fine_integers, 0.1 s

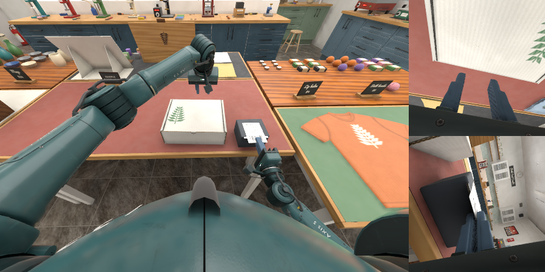R 453 -216 74, 100 5 0, 0 -2 100, 4. L 660 5 177, 43 0 -90, 1 100 1, 36. Base. Head 0 49. Camera 107 0 501, 66 0 -75, 0 -100 0
45339,-21636,7381,12027,12391,12572,351,65957,514,17697,168,26962,58,3604,0,0,0,-1,8512

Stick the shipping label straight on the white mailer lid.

45328,-21642,7365,12019,12402,12564,0,65958,514,17697,168,26962,58,3604,4,1,0,4,8507
